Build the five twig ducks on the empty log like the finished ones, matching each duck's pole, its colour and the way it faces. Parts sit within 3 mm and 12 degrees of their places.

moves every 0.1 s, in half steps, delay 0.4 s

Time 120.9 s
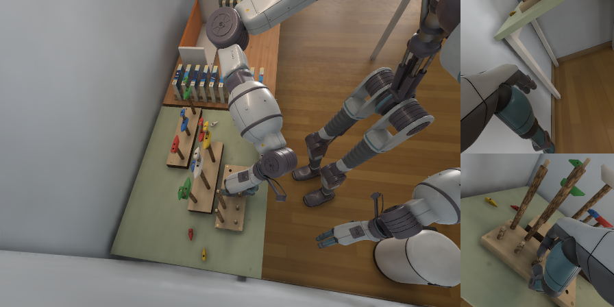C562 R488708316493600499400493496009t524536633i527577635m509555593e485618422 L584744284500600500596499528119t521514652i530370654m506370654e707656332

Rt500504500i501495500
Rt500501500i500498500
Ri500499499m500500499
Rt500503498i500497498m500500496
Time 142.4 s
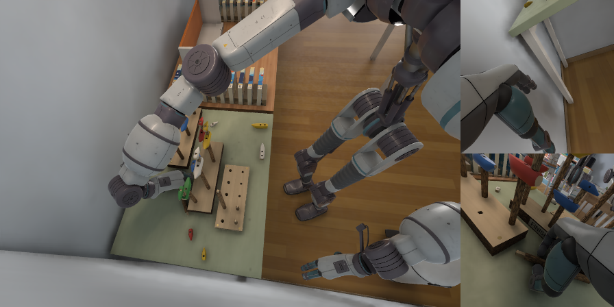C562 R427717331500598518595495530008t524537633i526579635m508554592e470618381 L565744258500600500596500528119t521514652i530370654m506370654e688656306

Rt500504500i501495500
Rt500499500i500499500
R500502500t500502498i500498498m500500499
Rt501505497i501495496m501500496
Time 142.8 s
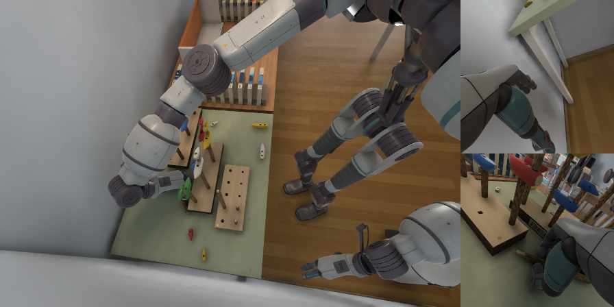C562 R427717331500598518595495530004t524539633i527574635m508554592e470618381 L565744258500600500596500528119t521514652i530370654m506370654e688656306

Rt501508496i501493496
Rm500500496
R500502500t501508498i501493498m500500496
Rt501508498m500500496
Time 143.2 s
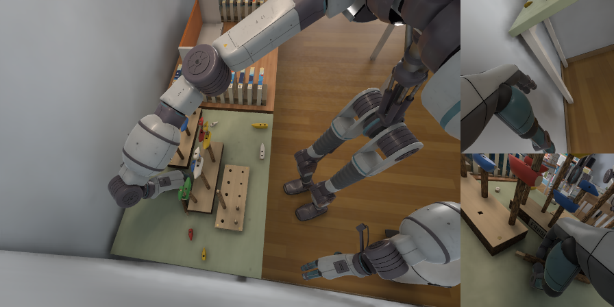C562 R427717331500598518595495530002t524540633i527571635m508554592e470618380 L565744258500600500596500528119t521514652i530370654m506370654e688656306

Rm500500496
R500504502m500500496
hold
Ri501493497m500500496
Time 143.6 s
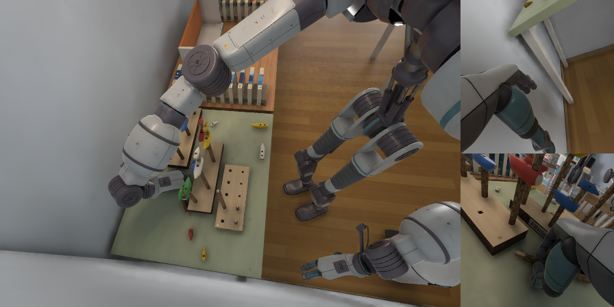C562 R427717331500598518595495530000t524541632i527570634m509554587e470618380 L565744258500600500596500528119t521514652i530370654m506370654e688656306

R500502500
hold
Rm500502498
hold
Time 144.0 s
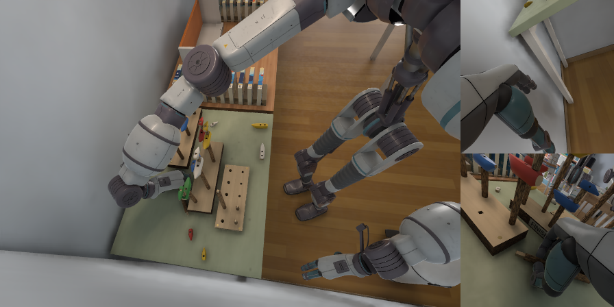C562 R427717331500598518595495530000t524542633i527570635m509554582e470618380 L565744258500600500596500528119t521514652i530370654m506370654e688656306

hold
hold
hold
hold
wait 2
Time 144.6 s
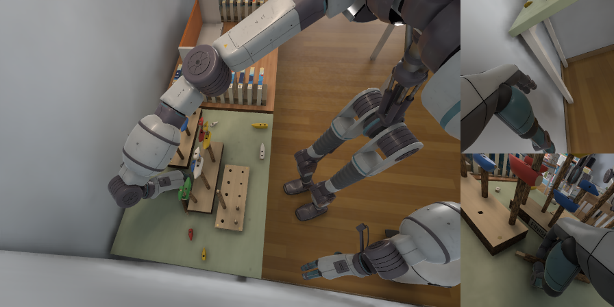C562 R427717331500598518595495530001t524542633i527570635m509556578e470618380 L565744258500600500596500528119t521514652i530370654m506370654e688656306

R500494500
R500484500
R500458502
R500430502
R500404500e467448552
R502394500e469442549
R502390502500502498500e472442545
R500388502500506500500e477444542
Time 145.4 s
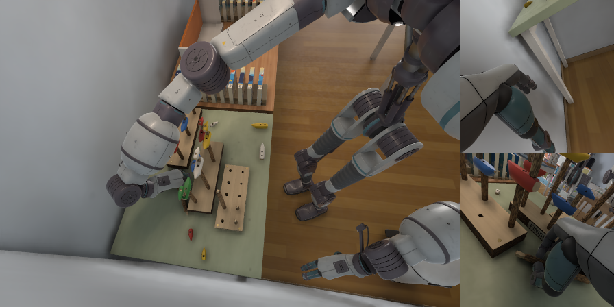C562 R427714331500598518595495530001t524542633i527570635m509556578e468616383 L565744258500600500596500528119t521514652i530370654m506370654e688656306

R501388504500522500500e475436550
R500388510499540504500e476426566
R503388517498560512500e478428597
R506388520498574520500e486434624
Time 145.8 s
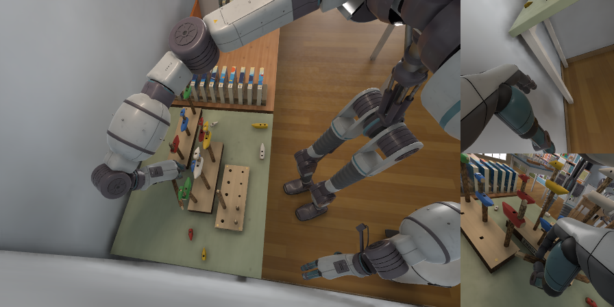C562 R427692332499598517595496530001t524542633i527570635m509556578e462604394 L565744258500600500596500528119t521514652i530370654m506370654e688656306

R508388522501584523500
R506388522504590519500
R502388521501592506500
R500392520493594494500
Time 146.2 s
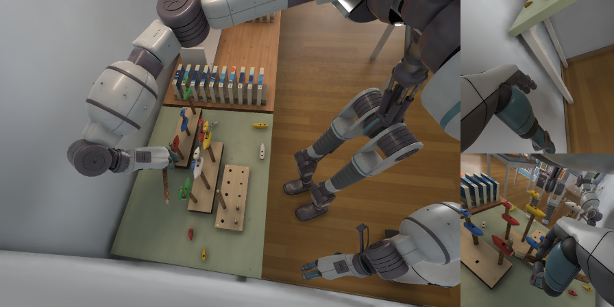C562 R428667334497598518600503498001t524542633i527570635m509556578e456587415 L565744257500600500596500528119t521514652i530370654m506370654e688656306

R497404524482596486500
R496420528477596483500e539494639
R498448530476586487500e544498632
R501472523481572492500e544498611
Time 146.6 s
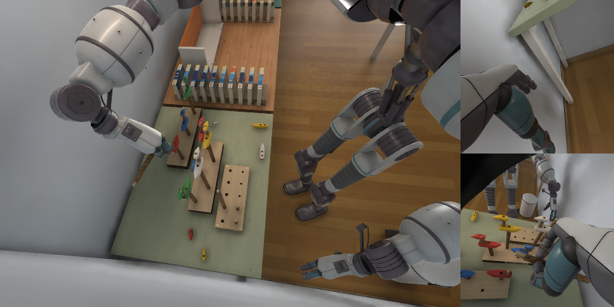C562 R429646338496597522583515447001t524542633i527570635m509556578e457579433 L565744258500600500596500528119t521514652i530370654m506370654e688656306

R501492513489550496500
R499498504494528499500
hold
R498504500498502500500
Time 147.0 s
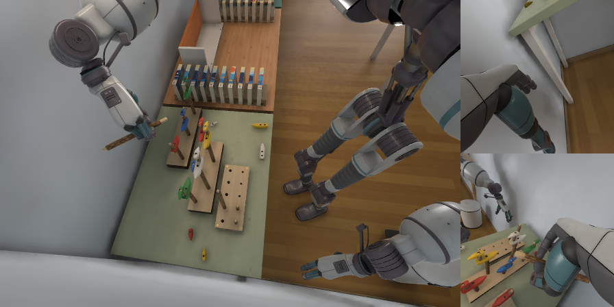C562 R429629343515599504529499404001t524542633i527570635m509556578e466576464 L565744258500600500596500528119t521514652i530370654m506370654e688656306

hold
hold
B499499500
B494495500
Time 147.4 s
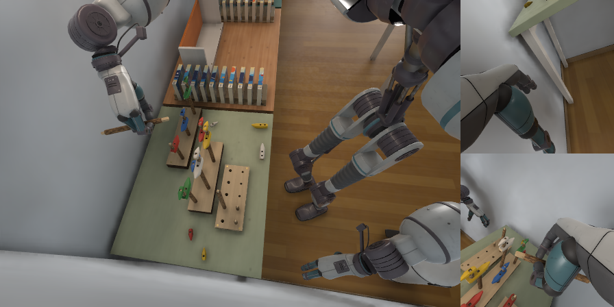C562 R430629343516599497511496401001t524542633i527570635m509556578e468576468 L565744258500600500596500528119t521514652i530370654m506370654e688656306

R500500500 B484488500
B473480501
B464473501
B460469501
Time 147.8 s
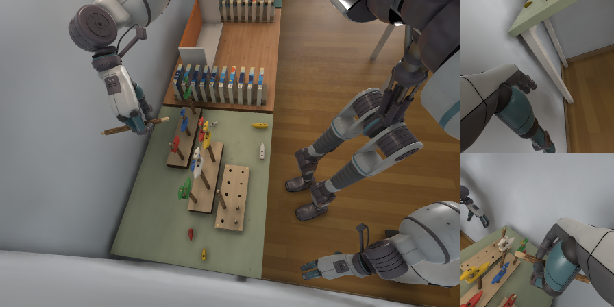C562 R430629343516599497511495401001t524542633i527570635m509556578e468576469 L565744258500600500596500528119t521514652i530370654m506370654e688656307

B460469500
B465473500
B473479500
B485488501
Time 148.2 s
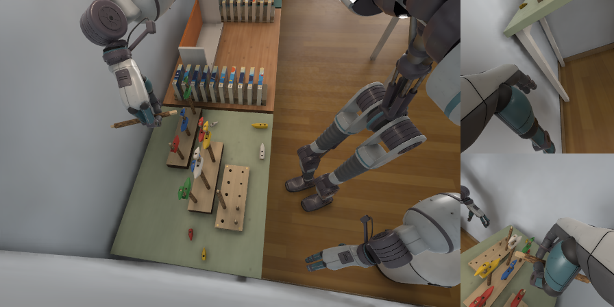C562 R436629352517599497511495401001t524542633i527570635m509556578e475576478 L572744267501600501596499528119t521514652i530370654m506370654e696656316

hold
hold
hold
hold
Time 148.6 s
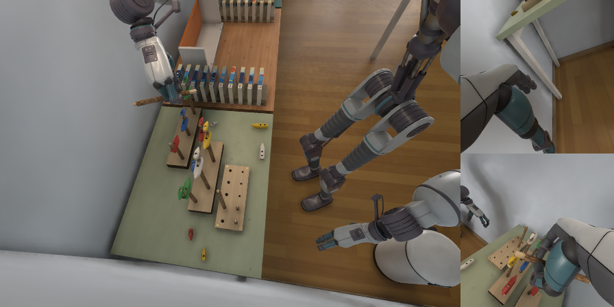C562 R449629369516599497511495401001t524542633i527570635m509556578e486576493 L584743283500600500596500528119t521514652i530370654m506370654e707656331

hold
hold
hold
hold
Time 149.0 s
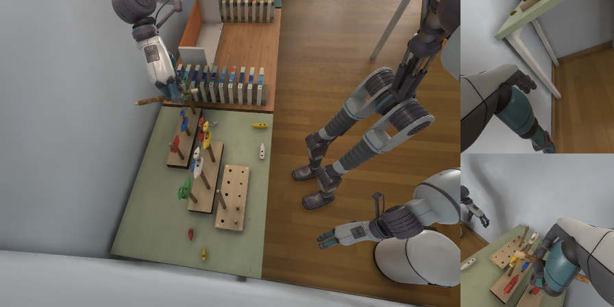C562 R449629368517599497512495401001t524542633i527570635m509556578e487576494 L584744283501600500596499528119t521514652i530370654m506370654e708656333

hold
hold
R504500499499502504500
R511500494498506512500
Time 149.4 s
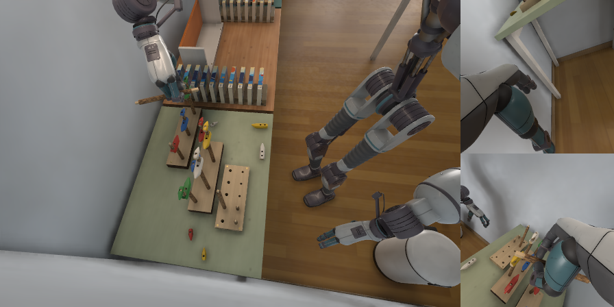C562 R449629369516599497512495401001t524542633i527570635m509556578e487576494 L585744283500600500596500528119t521514652i530370654m506370654e708656333

R526500485497514532500
R538500475496520548500
R545500472496520550500e518452532
R540506474497518546500e510458519
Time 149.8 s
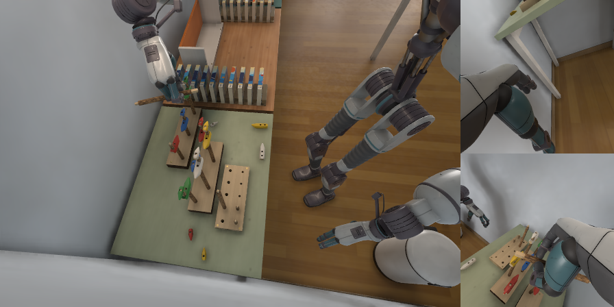C562 R449629368515599497511495401001t524542633i527570635m509556578e488576495 L584744283500600500596500528119t521514652i530370654m506370654e708656333

R536510475497516542500
R534516474498516540500
R532526476500516541500
R532538474503518544500
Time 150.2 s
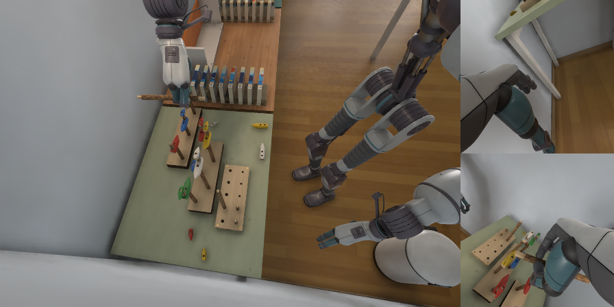C562 R454630364488599495501495400001t524542633i527570635m509556578e490570501 L585744283500600500596500528119t521514652i530370654m506370654e708656333

R534544472503518544500
R533548470505518544500
R536562467508520551500e466582407
R541580461512524558500e463600372
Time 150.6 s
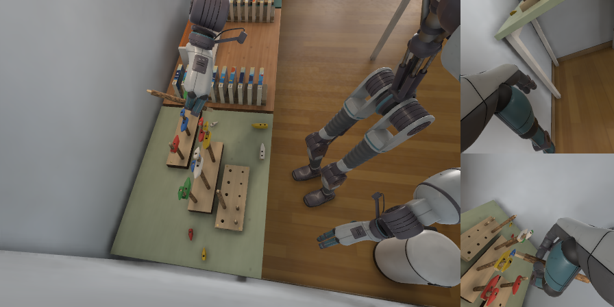C562 R460632359459591497491493401001t524542633i527570635m509556578e490570500 L585744283500600500596499528119t521514652i530370654m506370654e708656333

R545592458514526562500e471616343
R546594456518528563500e483620325
R546598456521528564500e500616314
R543604460521526557500e517608330
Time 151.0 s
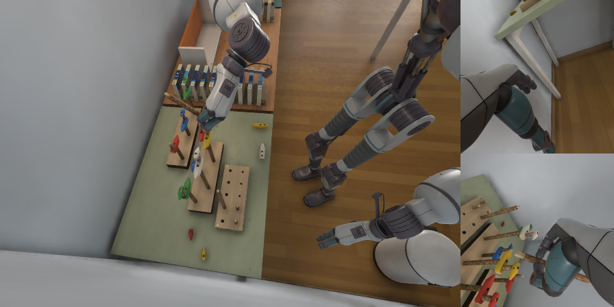C562 R465642354433574507480492402001t524542633i527570635m509556578e484584487 L585744283500600500596500528119t521514652i530370654m506370654e708656333

R535610469519522547500e543620374
R523616480514514530500e563636444
R511616494509508514500e573640501
R502604502e570616527
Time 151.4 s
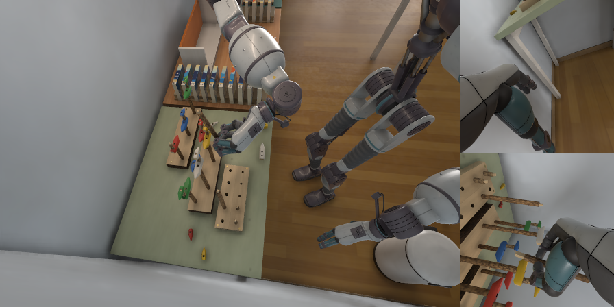C562 R474661345411534530465490407001t524542633i527570635m509556578e482612446 L584744283501600500596499528119t521514652i530370654m506370654e708656333

R499592504e553578521
R498564502e529536508
R500538500
R500516500
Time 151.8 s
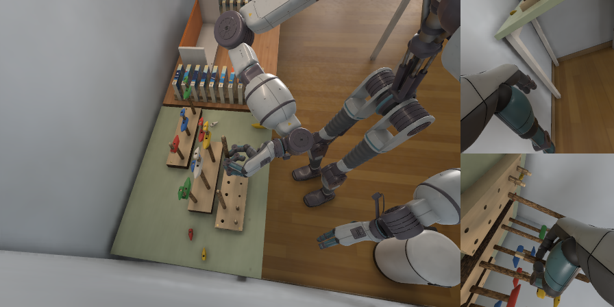C562 R478683341410515540458490410001t524542633i527570635m509556578e495639441 L585744283501600500596499528119t521514652i530370654m506370654e708656333

hold
hold
hold
hold
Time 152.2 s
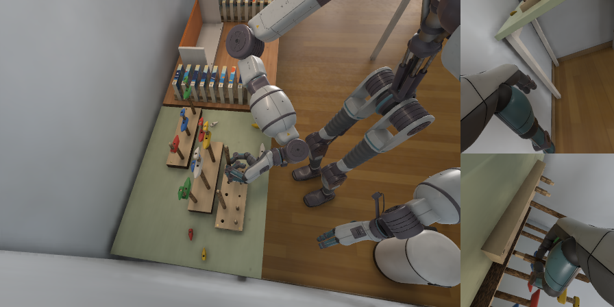C562 R478693342410514540458491410001t524542633i527570635m509556578e499644441 L584744283500600500596500528119t521514652i530370654m506370654e708656333

R500504500
R502508502
R502512502
R502512500
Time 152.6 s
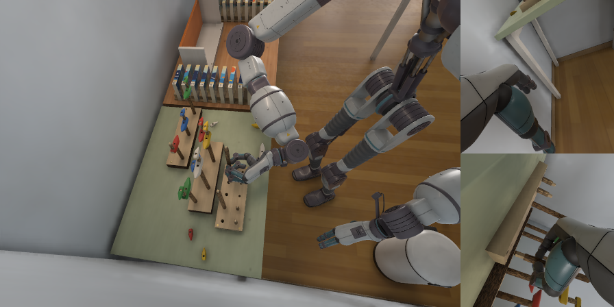C562 R478694342410515540458491409001t524542633i527570635m509556578e499644442 L585744283500600500596500528119t521514652i530370654m506370654e708656333

R500512500
R500512500
R500512502498500500500
R500512502498500498500
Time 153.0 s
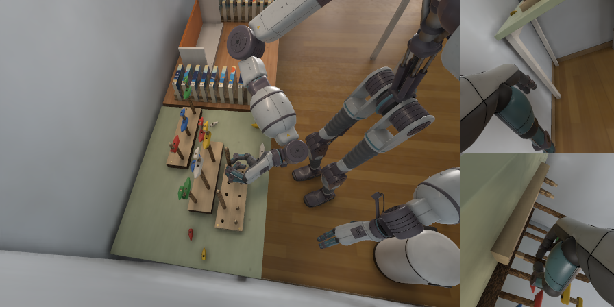C562 R479696342410514540458491410001t524542633i527570635m509556578e500645442 L585744283500600500596500528119t521514652i530370654m506370654e708656333

R500512502498500498500
R498512500
R500514500
R500512500
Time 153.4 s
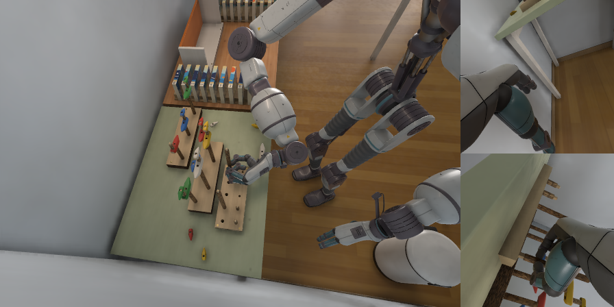C562 R479699342410515540458490410001t524542633i527570635m509556578e501646442 L585744283500600500596500528119t521514652i530370654m506370654e708656333

R500510500
Re497498495
hold
R500500500
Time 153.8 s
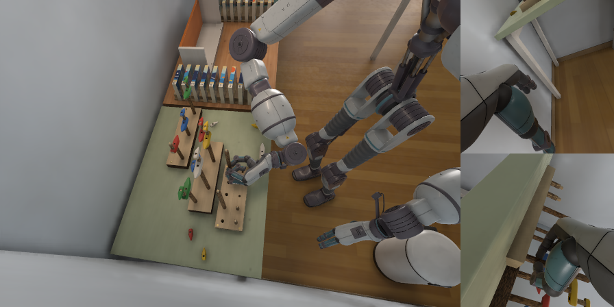C562 R479701342410516540458490410001t524542633i527570635m509556578e502647442 L585744283500600500596500528119t521514652i530370654m506370654e708656333

hold
Rt501504498i501495497
R500498500t500501500i500499500
Rt500499500i500501500
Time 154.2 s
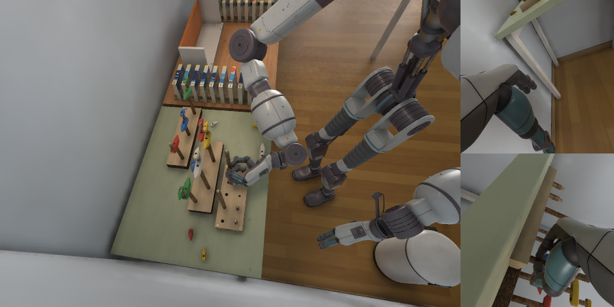C562 R479702342410516540458490410001t524542633i527570635m509556578e502647441 L585744283500600500596500528119t521514652i530370654m506370654e708656333

hold
Rt500499500i500501500
R500502500t500499500i500501500
Rt500496500i499504500
Rt500492500i498510499m500499506
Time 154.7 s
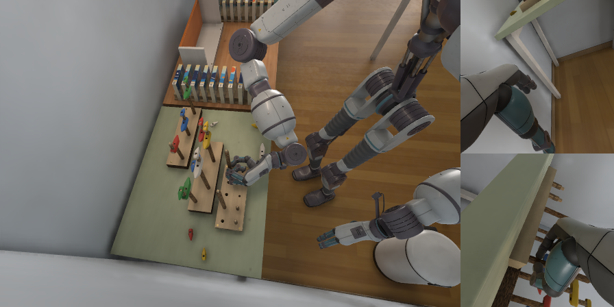C562 R479702342410516540458490410002t524541633i527571636m509556578e501647441 L585744283500600500596500528119t521514652i530370654m506370654e708656333

Rt500490502i498512500m500498509
R500498500t501491501i499511499m500499510
R500490500t500495500i499506500m500499508
R500472500t500499499m500500506
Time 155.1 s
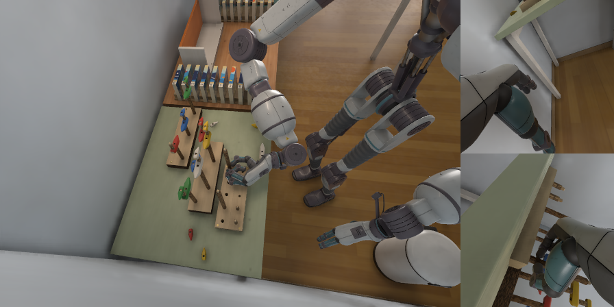C562 R479702342410516540458490410006t524538633i527574636m509556578e502647441 L585744283500600500596500528119t521514652i530370654m506370654e708656333

R500448500i500501500e482478507
R500420500e474466507
R500400500e470460508
R500390500e478470516
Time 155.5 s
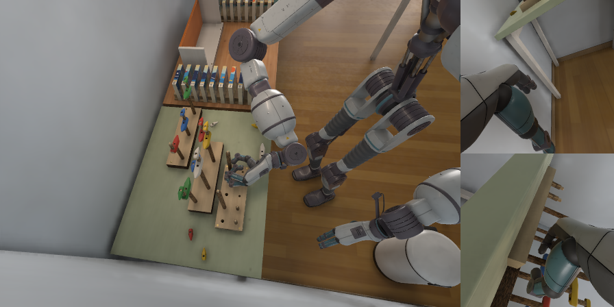C562 R479701342410516540458490410021t524529634i525586635m509554590e501647442 L585744283500600500596500528119t521514652i530370654m506370654e708656333

R502390500497500495500e492488527
R502392500491502484500
R500402500483502466500
R496424499473502445500e494484538
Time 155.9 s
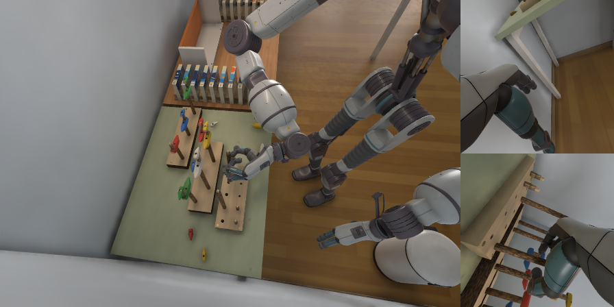C562 R478680342410516540459490409020t524530633i525586635m509554592e496639444 L585744283500600500596500528119t521514652i530370654m506370654e708656333

R496450501466502430500e504494552
R493472505459502422500e511504564
R491490506456504419500e519510574
R490508508454504417500
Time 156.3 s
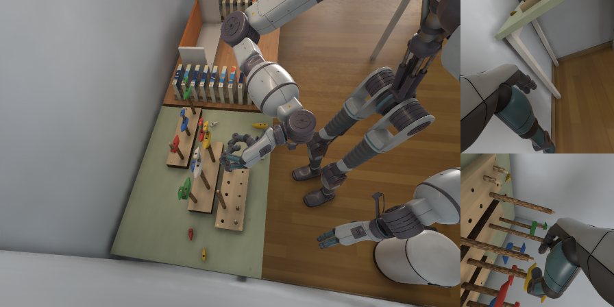C562 R479662342417542537455490411020t524530633i525586635m509554592e495637451 L585744283500600500596500528119t521514652i530370654m506370654e708656333

R489518506455502421500
R488534508459502430500
R489534506465502444500
R493526505477502465500
